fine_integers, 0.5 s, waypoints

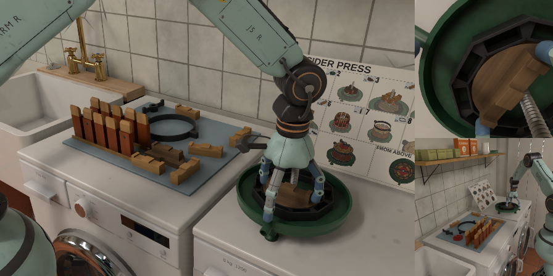R 410 -400 84, 4 1 -100, 100 -1 4, 120, tips 0 -75 147, 57 30 148, -56 31 148. Base. Camera -176 -583 523, 75 48 -46, 54 -84 1
41013,-39960,8377,22159,21954,471,11961,0,-7489,14660,5673,3046,14842,-5634,3064,14838,0,0,0

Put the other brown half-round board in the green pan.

41284,-39290,19947,22450,21744,473,12772,0,-7272,14664,6189,3555,14678,-6267,3609,14634,-4,-4,1
